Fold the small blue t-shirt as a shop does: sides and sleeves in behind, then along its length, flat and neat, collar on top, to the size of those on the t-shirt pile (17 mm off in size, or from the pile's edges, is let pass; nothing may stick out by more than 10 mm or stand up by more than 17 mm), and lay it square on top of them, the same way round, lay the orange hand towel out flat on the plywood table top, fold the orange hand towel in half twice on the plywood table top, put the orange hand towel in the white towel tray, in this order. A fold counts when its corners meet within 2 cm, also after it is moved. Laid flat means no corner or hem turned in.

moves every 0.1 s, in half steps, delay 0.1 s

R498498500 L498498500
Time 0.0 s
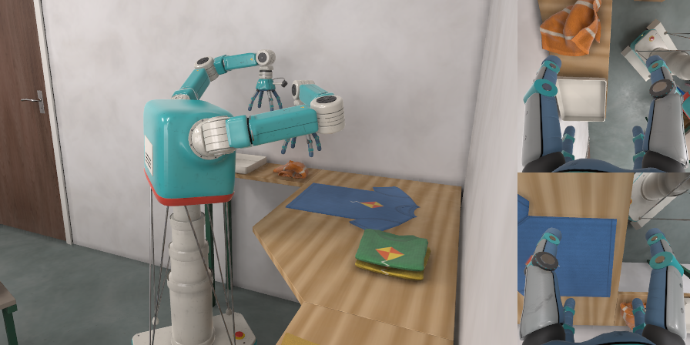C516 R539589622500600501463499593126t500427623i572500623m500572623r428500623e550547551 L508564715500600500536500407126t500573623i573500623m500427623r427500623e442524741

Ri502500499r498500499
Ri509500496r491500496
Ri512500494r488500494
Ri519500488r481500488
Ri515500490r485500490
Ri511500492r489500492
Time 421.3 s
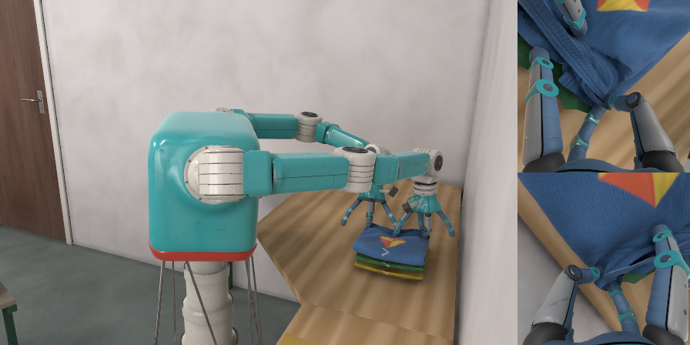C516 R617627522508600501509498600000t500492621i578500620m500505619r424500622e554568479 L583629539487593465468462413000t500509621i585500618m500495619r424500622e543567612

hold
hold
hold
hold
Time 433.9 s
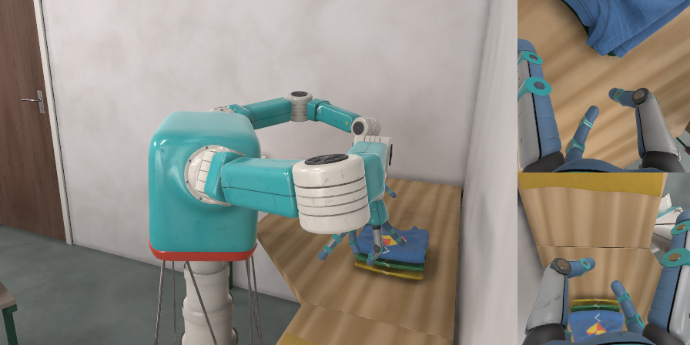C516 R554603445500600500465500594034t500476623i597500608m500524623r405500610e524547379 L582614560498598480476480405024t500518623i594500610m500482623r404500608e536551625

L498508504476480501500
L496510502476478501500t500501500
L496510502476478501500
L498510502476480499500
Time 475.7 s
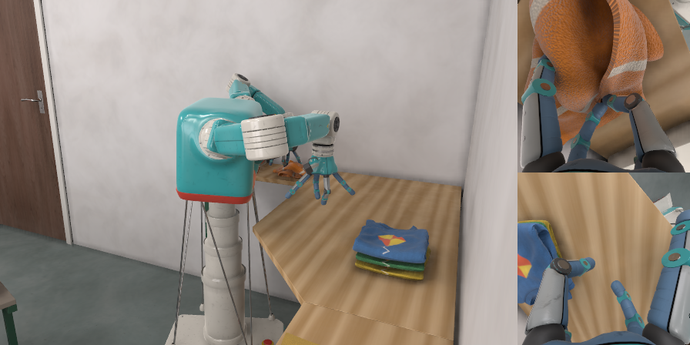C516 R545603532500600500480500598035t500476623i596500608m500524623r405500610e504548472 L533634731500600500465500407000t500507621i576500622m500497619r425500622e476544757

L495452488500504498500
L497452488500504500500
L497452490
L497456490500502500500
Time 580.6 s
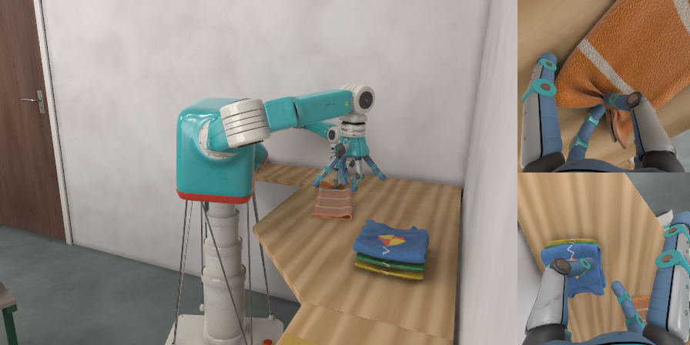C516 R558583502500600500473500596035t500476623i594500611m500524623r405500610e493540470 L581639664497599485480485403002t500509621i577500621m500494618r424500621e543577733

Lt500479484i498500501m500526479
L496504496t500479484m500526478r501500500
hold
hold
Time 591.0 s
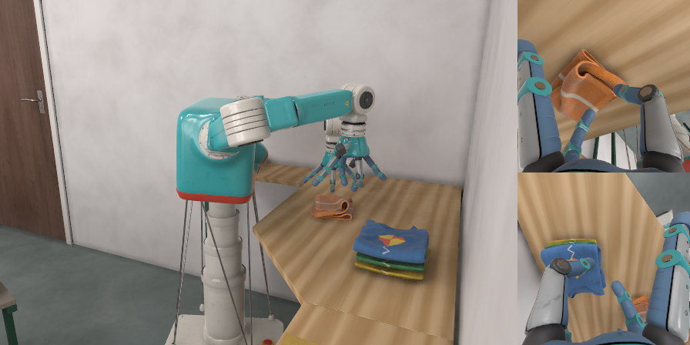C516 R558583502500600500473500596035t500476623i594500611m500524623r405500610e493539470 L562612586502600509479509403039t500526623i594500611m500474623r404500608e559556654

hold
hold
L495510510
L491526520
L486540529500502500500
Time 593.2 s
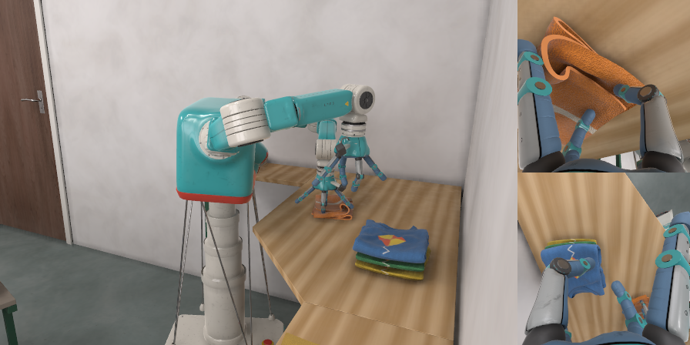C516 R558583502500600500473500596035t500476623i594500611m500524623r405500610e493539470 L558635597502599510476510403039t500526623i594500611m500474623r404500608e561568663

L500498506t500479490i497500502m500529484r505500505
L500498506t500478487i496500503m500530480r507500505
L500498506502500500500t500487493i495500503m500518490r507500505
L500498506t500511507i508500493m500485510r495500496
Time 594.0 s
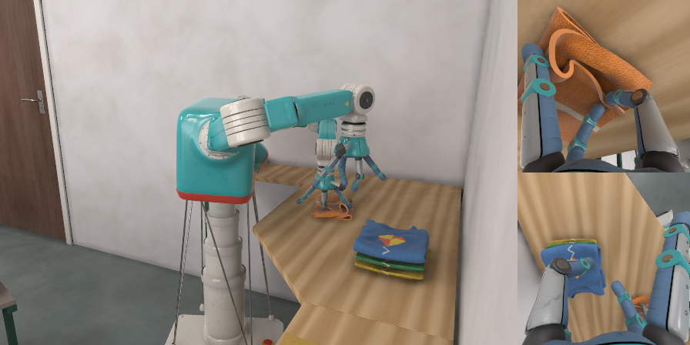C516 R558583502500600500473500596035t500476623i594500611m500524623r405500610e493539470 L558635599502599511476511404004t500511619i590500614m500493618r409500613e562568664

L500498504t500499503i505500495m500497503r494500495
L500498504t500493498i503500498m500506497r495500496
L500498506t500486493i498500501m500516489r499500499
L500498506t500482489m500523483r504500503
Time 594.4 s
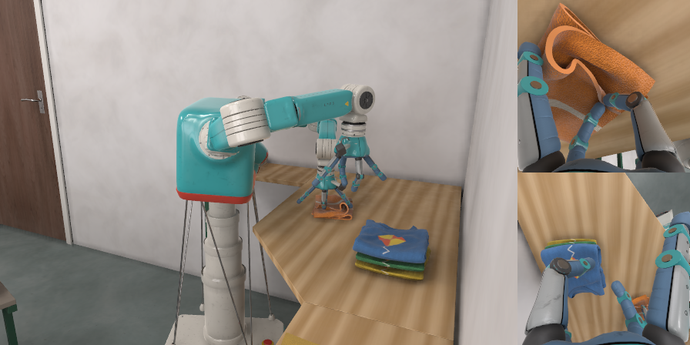C516 R558584502500600500473500596035t500476623i594500611m500524623r405500610e493539470 L558636600502599511476511404001t500507621i593500612m500493620r407500612e562568666

L500496506t500484489r506500504
Li498500502m500523483r505500504
Lt500485490m500522484r506500504
L500498500t500483487i501500499m500525480r506500504
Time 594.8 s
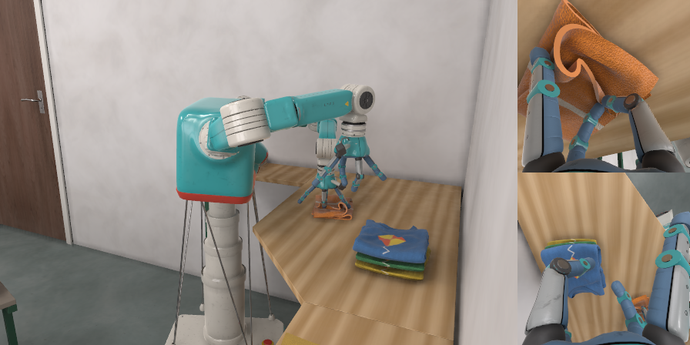C516 R558583502500600500473500596035t500476623i594500611m500524623r405500610e493539470 L559635601502599511476511404000t500506620i585500618m500492620r413500616e562568666

Lt500480485m500529476r503500502
Lt500480484i498500501m500529475r503500502
Li496500502
hold
Li496500502
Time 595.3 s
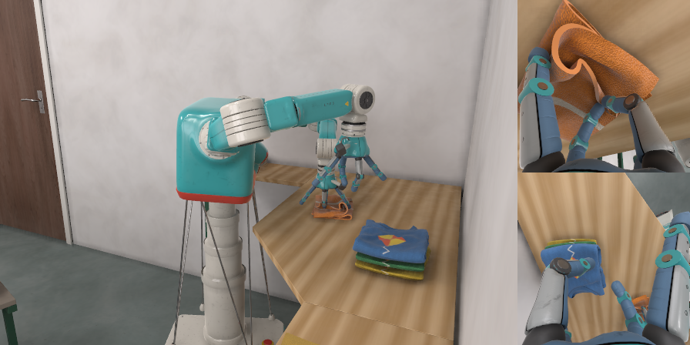C516 R558583502500600500473500596035t500476623i594500611m500524623r405500610e493539470 L559635601502599511476511404000t500505620i583500618m500492620r418500619e562568666

Li496500502r499500500
Li496500502
Li496500502r498500499
Li496500502r498500499
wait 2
L496494498
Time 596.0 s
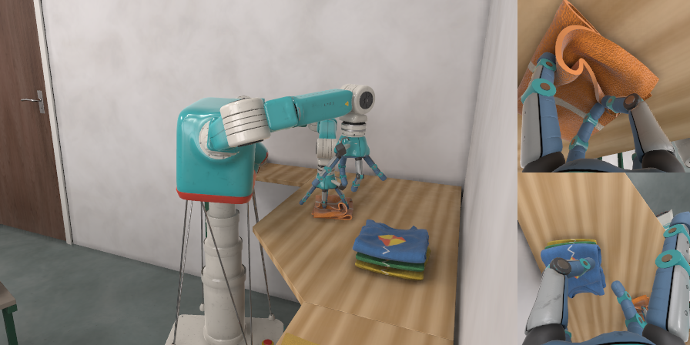C516 R558583502500600500473500596035t500476623i594500611m500524623r405500610e493539470 L559636601502599511476511404000t500505620i577500622m500492620r417500619e562568666

L496492494
L495490490502500498500
L495488488504500498500
L493490486
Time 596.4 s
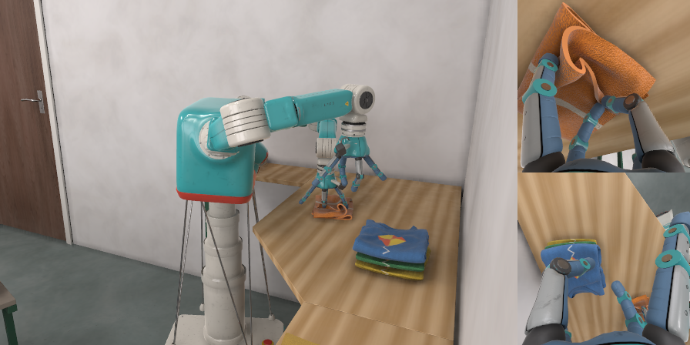C516 R558583502500600500473500596035t500476623i594500611m500524623r405500610e493539470 L558635600503599511476512404000t500505620i576500622m500492620r416500619e562567665

L495492486504500500500
L495494484
L493496482504500498500
L493498484504500498500
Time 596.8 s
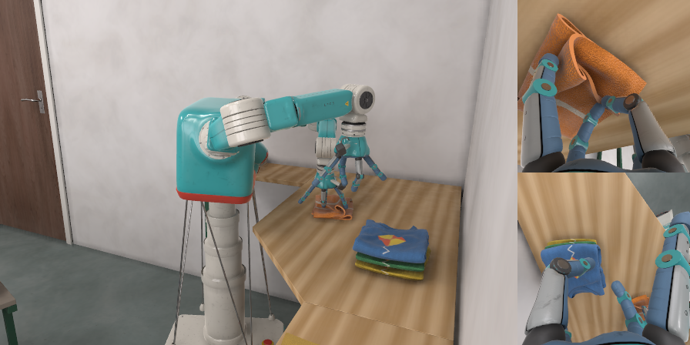C516 R558584502500600500473500596035t500476623i594500611m500524623r405500610e493539470 L557633596503599514476514404000t500505620i576500622m500492620r416500619e560566659

L493500484
L495502486502500500500
L497502490
L498500494502500498500
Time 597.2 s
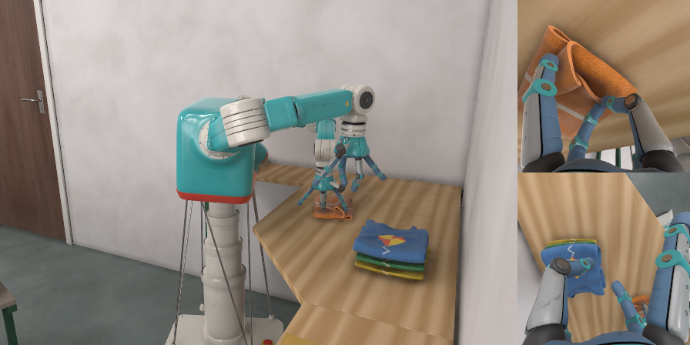C516 R558583502500600500473500596035t500476623i594500611m500524623r405500610e493539470 L556634593503599517476517404000t500505620i576500622m500492620r416500619e559567655

hold
hold
hold
L498498498
L496498494498500502500
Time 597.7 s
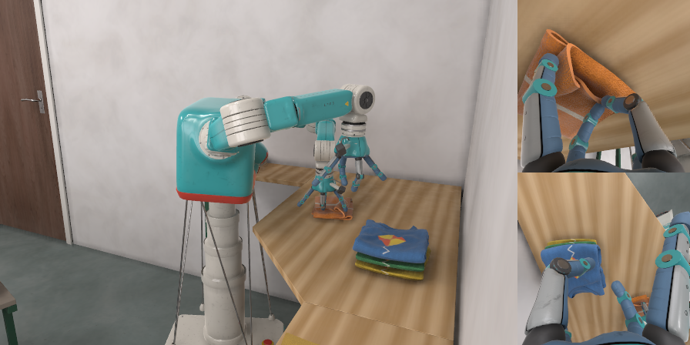C516 R558583502500600500473500596035t500476623i594500611m500524623r405500610e493539470 L556634592504598517476518405000t500505620i576500622m500492620r416500619e559567654

L495498488
L493498486498500500500
L493498484496500500500
L493498484
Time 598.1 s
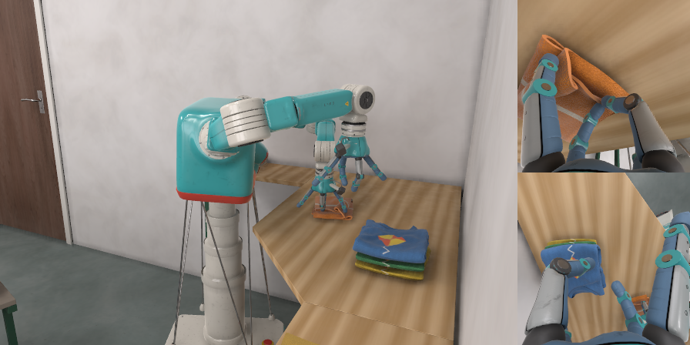C516 R558584502500600500473500596035t500476623i594500611m500524623r405500610e493539470 L555634590503599516476516404000t500505620i576500622m500492620r416500619e558567653

L495500486498500500500
L497498490498500500500
hold
hold
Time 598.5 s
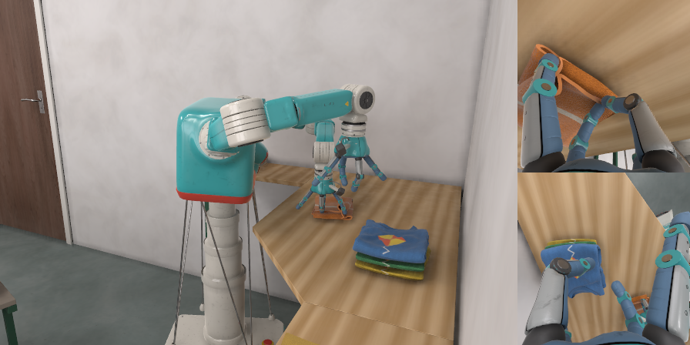C516 R558584502500600500473500596035t500476623i594500611m500524623r405500610e493539470 L555635587503599514476515404000t500505620i576500622m500492620r416500619e557568651

L498498500
hold
Lt500481485m500529476
Lt500482486m500528477
Lt500484488m500525481
L498498498t500488492m500519487
L496496496498500500500t500490493m500517489
L496496496t500494496i505500497m500512493r496500497
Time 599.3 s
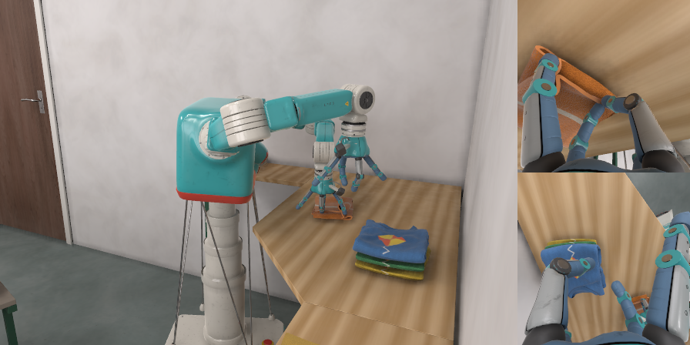C516 R558584502500600500473500596035t500476623i594500611m500524623r405500610e493539470 L554635586503599513476514404000t500506621i576500622m500492620r416500619e557568650

L498496496498500500500t500503500i514500492m500500499r493500495
L498496496t500510502i515500491m500492502r488500491
L498496496498500502500t500510503m500491503r489500491
L498496496496500502500t500512502i510500492m500487503
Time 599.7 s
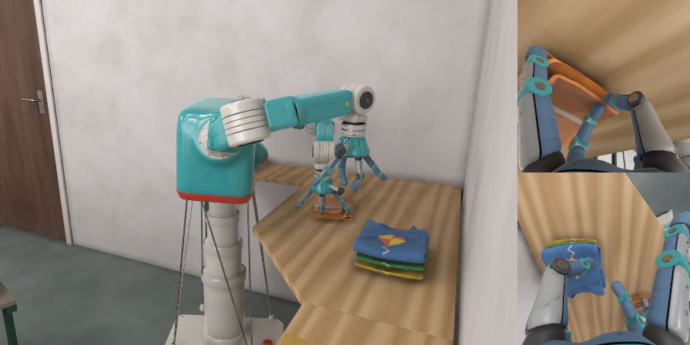C516 R558583502500600500473500596035t500476623i594500611m500524623r405500610e493539470 L554634585502599512476512404013t500514622i589500614m500488622r408500612e557568650

L498496494496500500500t500506501m500493502r497500497
L498488494496500500500t500506500m500493500r497500497
L498478492494500502500t500503500m500496500
L500470492492500502500t500505500m500494500
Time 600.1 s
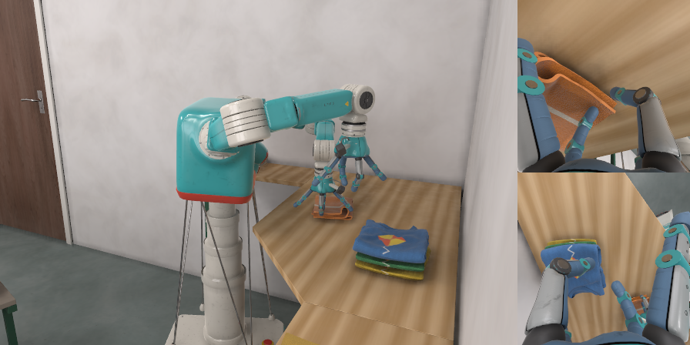C516 R558584502500600500473500596035t500476623i594500611m500524623r405500610e493539470 L554633584502600509476509403028t500521623i595500609m500480623r408500612e557568651

L500464492492500502500m500496500
L502460494494502502500t500503500m500496500
L506458498496504502500t500502500m500497500
L512458501496506500500
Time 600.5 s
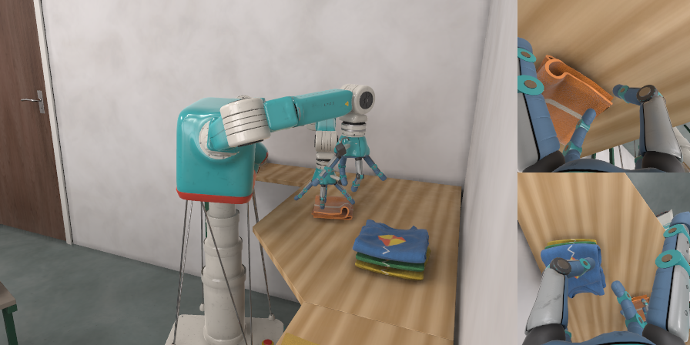C516 R558583502500600500473500596035t500476623i594500611m500524623r405500610e493539470 L555624582500600504474504403038t500526623i596500609m500474623r408500612e558563653

L518456503496510500500t500502500m500498500
L522452505496512502500
L524450505496512502500
L520458507498512500500
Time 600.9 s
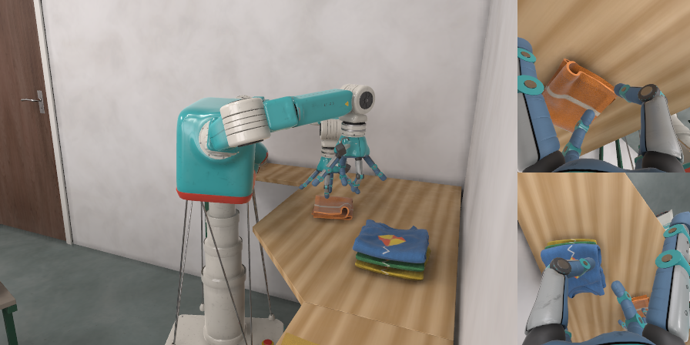C516 R558583502500600500473500596035t500476623i594500611m500524623r405500610e493539470 L560615583500600500467500406041t500527623i596500609m500473623r408500612e559559656

L514468507500510500500
L508482502
hold
hold
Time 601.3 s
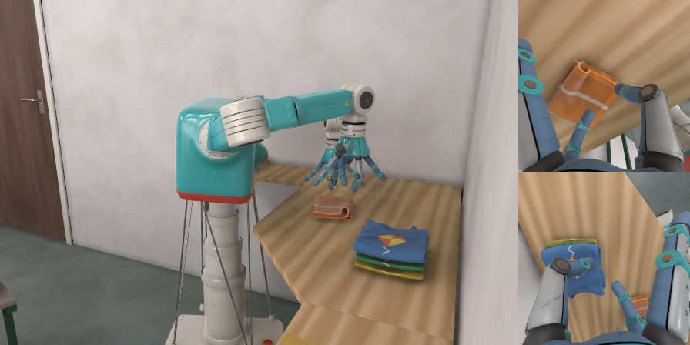C516 R558584502500600500473500596035t500476623i594500611m500524623r405500610e493539470 L562611584500600500463500407042t500527623i596500609m500473623r408500612e560557656

hold
R491502522502504498500t500499500m500501500 L501496516
R483506545504508496500 L506496532498498500500
R478512569506514494500 L509496551496498500500
R473518585510520495500t500499500m500501500 L512494563496498500500
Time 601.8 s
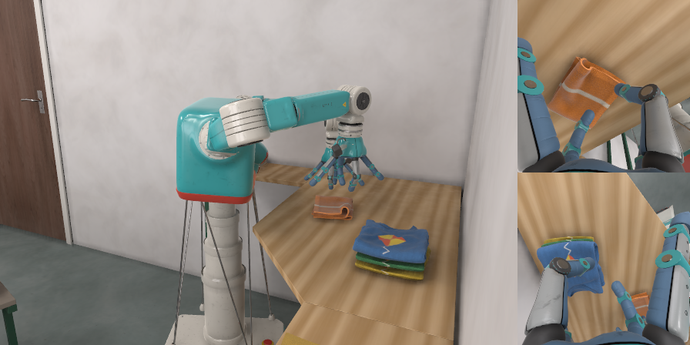C516 R556585506501600502476499597036t500475623i594500611m500524623r405500610e493539470 L563611587500600500463500407042t500527623i596500609m500473623r408500612e561557660

R473524593510522495500 L514494567496496502500
R477524591510520495500m500501500 L512494565496496502500t500501500m500499500
R479526587512520495500 L512496563496496502500
R479526583512520495500t500499500m500501500 L513496561496496502500
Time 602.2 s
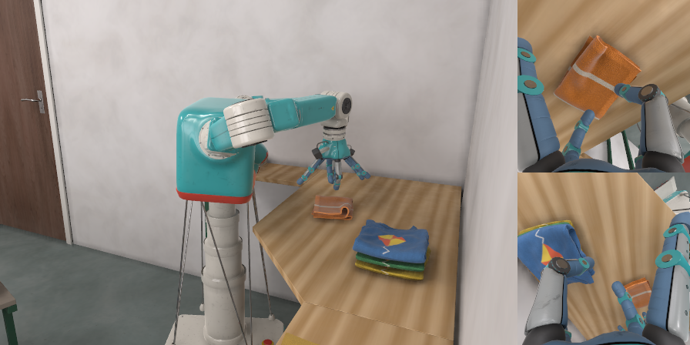C516 R551590528506599509492492599038t500474623i594500611m500525623r405500610e497541471 L566610602499600496466496406042t500528623i596500609m500472623r408500612e564557679

R481530581512520495500e535504512 L513496561496496502500
R486530575510520495500t500499500m500501500 L511496559496496502500
R488532571510520497500 L511498557496496502500
R490532570512520497500t500499500m500501500 L511496555496496500500
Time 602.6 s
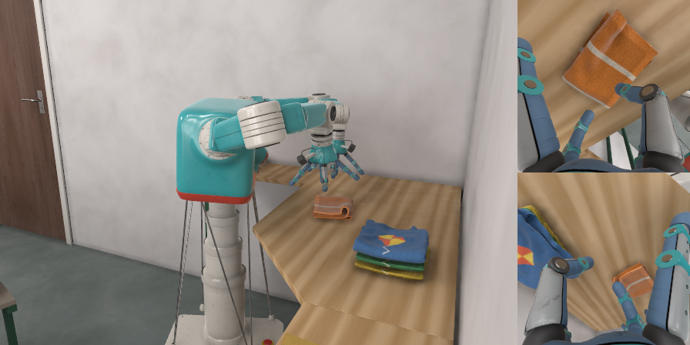C516 R547597545512598516507483598039t500474623i594500611m500526623r405500610e506542474 L569610615498600492469492405043t500528623i596500609m500472623r408500612e563558693

R490534566512520497500 L511498555496496502500
R492534562512520497500t500499500m500501500 L511498553494498502500
R495536556512520499500 L511498553494496502500
R497538552512520499500 L511496551496496502500
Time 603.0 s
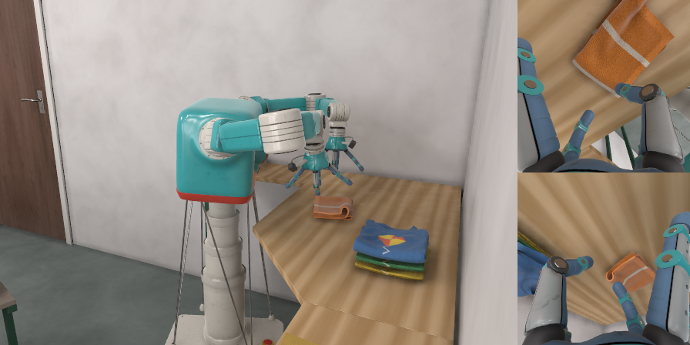C516 R546604558516596522519475595041t500473623i594500611m500527623r405500610e515546478 L571610625497599489471489405043t500528623i596500609m500472623r408500612e560559703

R499544550512520499500 L511498551494496502500
R503548546512520499500e543542524 L509502551494496502500
R507554546514522499500 L509506555494496502500
R511560547516522499500 L511506555492496504500t500501500
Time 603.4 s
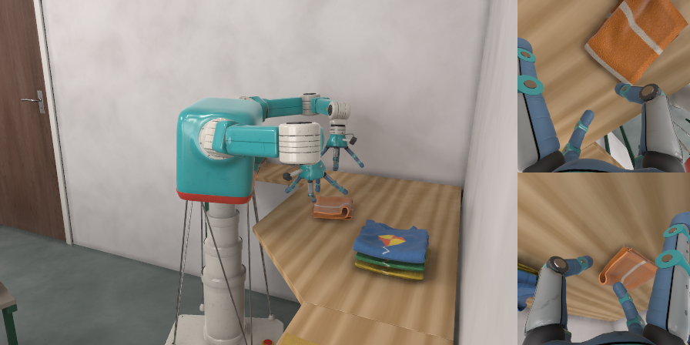C516 R546614569520594528533467589042t500472623i594500611m500527623r405500610e525554483 L574610636497599484474484405043t500528623i596500609m500472623r408500612e556560715

R514562543516522499500 L511508553492494504500
R516558541516520499500 L511508549492494502500
R516552537512518499500 L508506539492496502500
R516546533510514501500 L504504530494498502500
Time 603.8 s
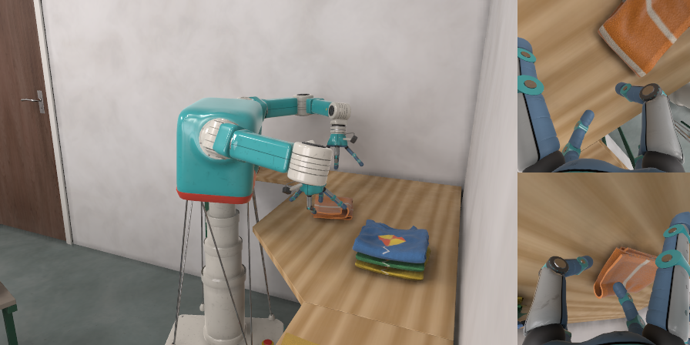C516 R550629580526590536548456576042t500472623i594500611m500527623r405500610e532572490 L577612649495597477479477405044t500529623i596500609m500472623r408500612e548562728

R514532527506508500500e513534521 L503502520498498502500
R513520521504504500500e513518521 L501500512
R511512517
R509506515
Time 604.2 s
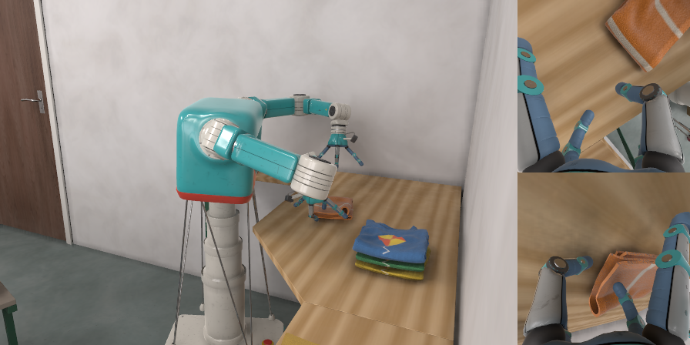C516 R553635585527589538552453572042t500472623i594500611m500527623r405500610e534577493 L578613652495597475480475405044t500529623i596500609m500472623r408500612e547563730

R507502510500500498500
R504500506
R502500502 L498498500498500500500
Rt500498501
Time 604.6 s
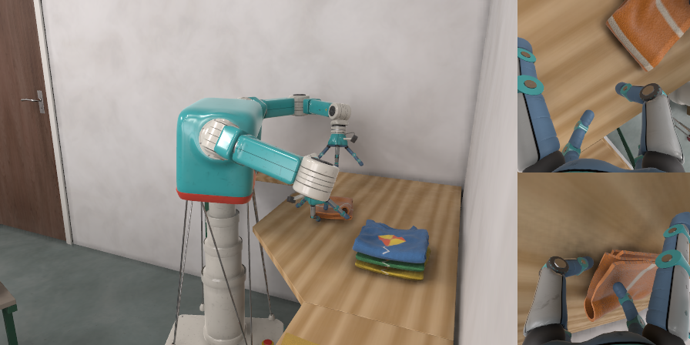C516 R555637587528588538552453571041t500473622i594500611m500527623r405500610e536578496 L578613652495597475480475405044t500529623i596500609m500472623r408500612e547563730

hold
hold
R500500502t500500501i502500498m500497499
R502500504t500505499i501500499m500490497r500500499
R502498504t500514495i499500501m500478491r502500502
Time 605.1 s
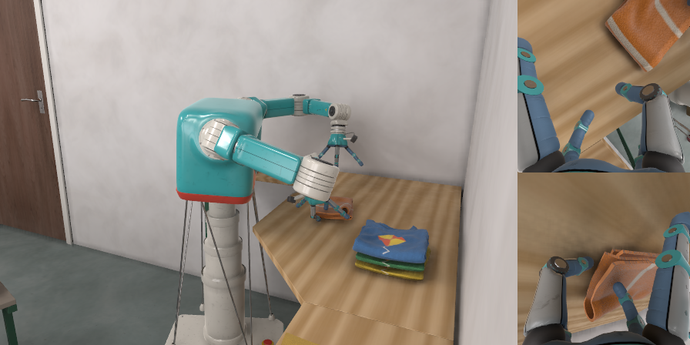C516 R555637588528588538552453571039t500474623i593500611m500526623r405500610e536578496 L578613652495597475480474406044t500529623i596500609m500472623r408500612e546563730

R502498504t500516493i497500502m500477489r505500504
R502496504t500520489i496500503m500474484r505500504
R502494504t500517490i495500503m500478486r505500504
R502492504t500511495i494500504m500485492r505500504
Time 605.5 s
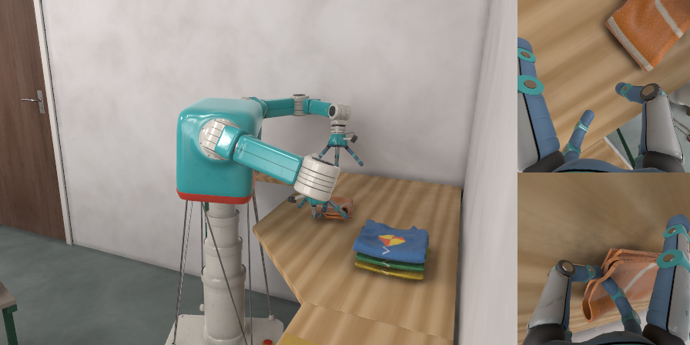C516 R556637588528588538552453571001t500490616i590500614m500505614r410500614e537578497 L578613652495597475480474406044t500529623i596500609m500472623r408500612e546563730

R502492504t500512494i494500504m500485491
Rt500514492i494500503m500483489
R502494502t500515492i494500503m500483489
R502494504t500514493i494500503m500485491r501500501
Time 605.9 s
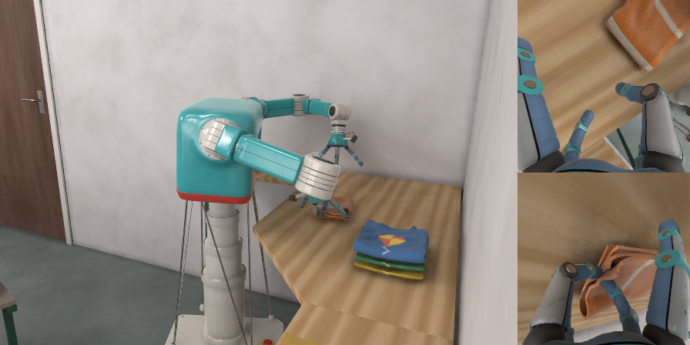C516 R556636589528588538552453571000t500490619i582500618m500504615r414500617e537578497 L578613652495597475480474406044t500529623i596500609m500472623r408500612e546563730

R502494504t500513494i495500503m500486493
R502494504i495500502m500487493
R502494504t500515492m500484490
Rt500516490m500482487
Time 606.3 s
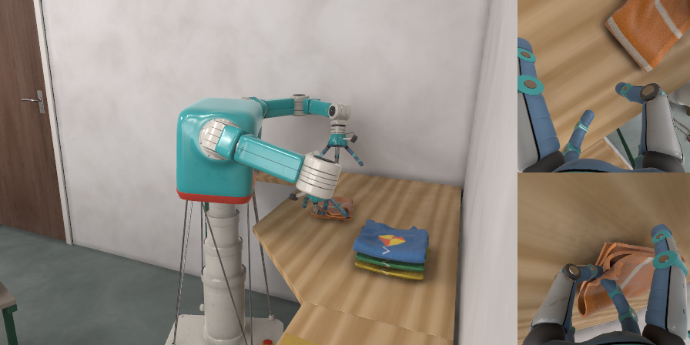C516 R557635590528588538552453571000t500491621i576500621m500504618r416500618e538578498 L578613652495597475480474406044t500529623i596500609m500472623r408500612e546563730

R500496504m500482487
R500496502t500518487m500478483
Rt500521484m500474478
Rt500522484m500473477
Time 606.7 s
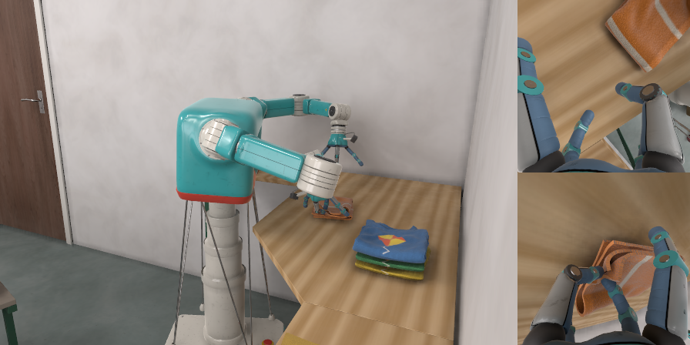C516 R557635591528588538552453571000t500491621i575500622m500504619r416500618e538578499 L578613652495597475480474406044t500529623i596500609m500472623r408500612e546563730

Rt500522483
Rm500473476
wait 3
R498490502
R500480502
R500470504500498500500
R502464504500496500500
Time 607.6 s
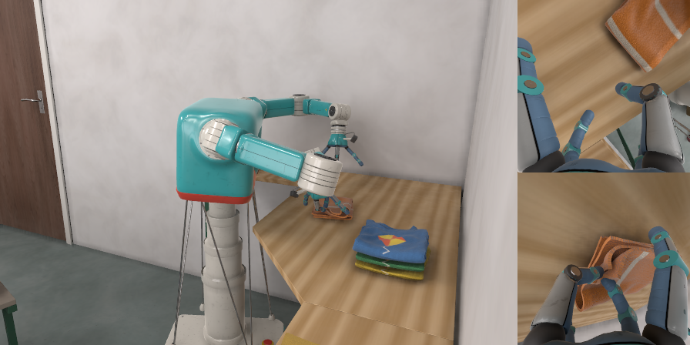C516 R557632591528588538552453571000t500492621i575500622m500504619r416500618e538576499 L578613652495597475480474406044t500529623i596500609m500472623r408500612e546563730

R502460506500496500500
R502462508
R503462512500496500500
R505462514
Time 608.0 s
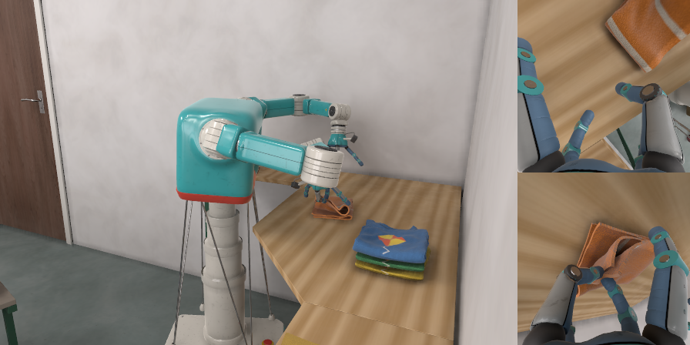C516 R558624593526588539549453573000t500492621i575500622m500504619r416500618e540570500 L578613652495597475480474406044t500529623i596500609m500472623r408500612e546563730

R505460516498496502500
R505458520498494502500
R507460524498494500500
R507464526498494502500
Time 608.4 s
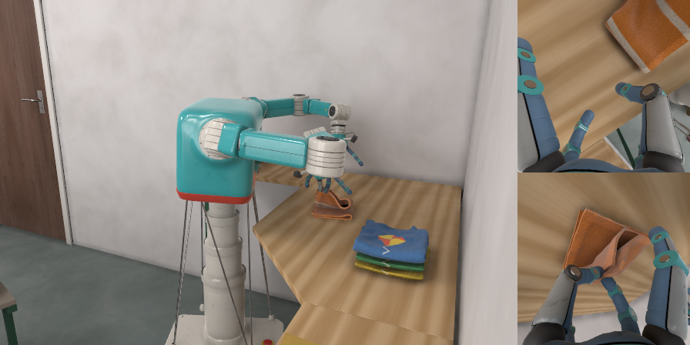C516 R559616596524589539547454575000t500492621i575500622m500504619r416500618e542566503 L578613652495597475480474406044t500529623i596500609m500472623r408500612e546563730

R506470528498494502500
R506474528498496502500
R506478528496496502500e516482535
R506482530496494502500e516484537
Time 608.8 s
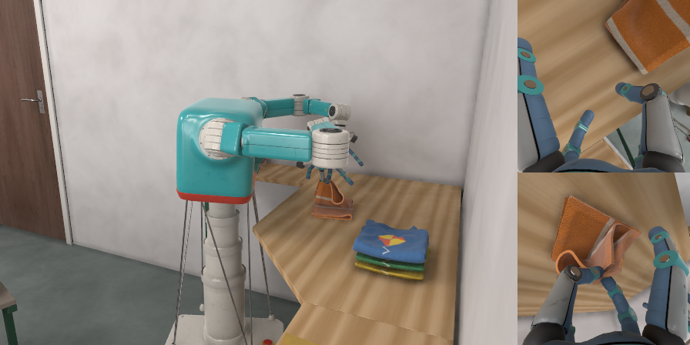C516 R561610603521590537545457578000t500492621i575500622m500504619r416500618e546561511 L578613652495597475480474406044t500529623i596500609m500472623r408500612e547563730

R506486532496494502500e514484533
R506486532496496502500e514488537
R508486537496496502500
R506490536496494502500
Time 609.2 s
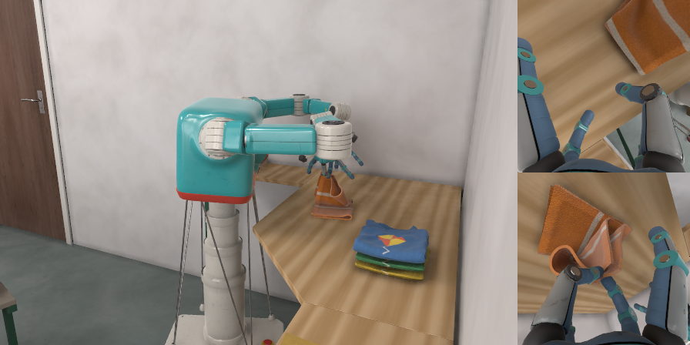C516 R563608609519592536543460581000t500492621i575500622m500504619r416500618e549558517 L578613652495597475480474406044t500529623i596500609m500472623r408500612e546563730

R506492530496496502500
R503496522498498502500
R501498512
hold
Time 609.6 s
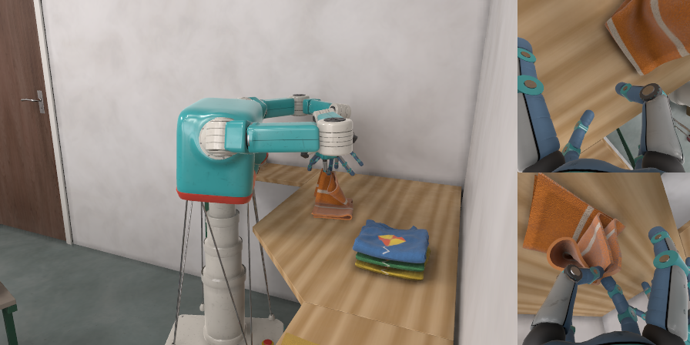C516 R564607615516593534541462583000t500492621i575500622m500504619r416500618e551558524 L578613652495597475480474406044t500529623i596500609m500472623r408500612e547563730

hold
hold
R498496500
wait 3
R496498492
R495500484502502498500
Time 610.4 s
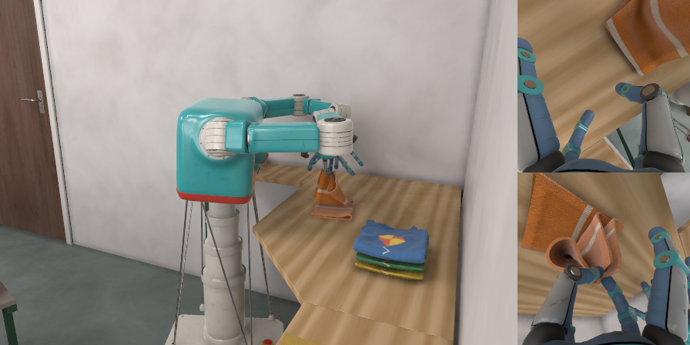C516 R564607615516593534541462583000t500492621i575500622m500504619r416500618e551558525 L578613652495597475480474406044t500529623i596500609m500472623r408500612e546563730

R491502475504504496500
R490504471504506496500
R488506469504506498500
R488510469504506498500
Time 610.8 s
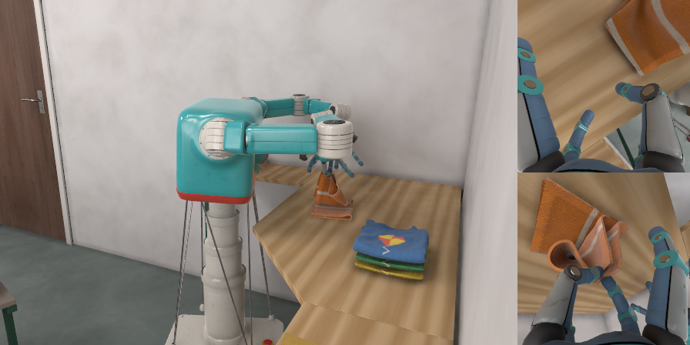C516 R563608611519591536543459581000t500492621i575500622m500504619r416500618e550559519 L578613652494597475480474406044t500529623i596500609m500472623r408500612e546563730

R490510471504504498500
R489512473502504498500
R489514473502504498500
R489520475502504498500
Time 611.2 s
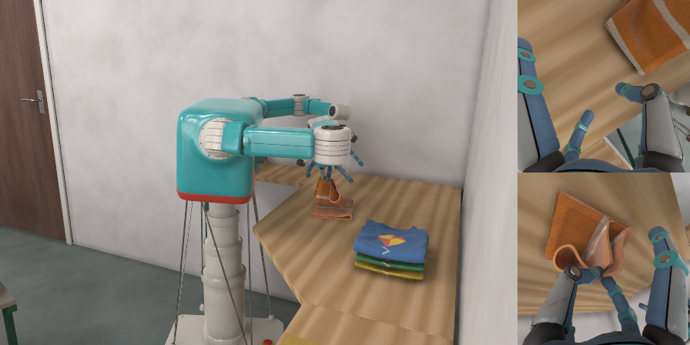C516 R561611604522590538545456578000t500492621i575500622m500504619r416500618e546562510 L578613652494597474480474406044t500529623i596500609m500472623r408500612e546563730

R489524475504502498500
R489526475504502498500
R491530477502502498500
R491532479500502498500
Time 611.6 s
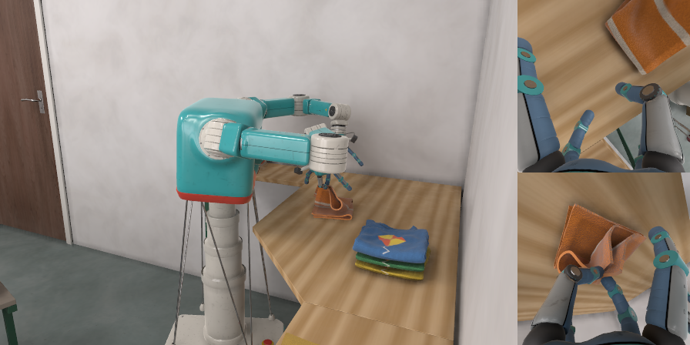C516 R559617598524589539546454576000t500492621i575500622m500504619r416500618e543566504 L578613652494597475480474406044t500529623i596500609m500472623r408500612e546563730

R491530485500502500500
R491528487502502500500
R493526490
R493524490
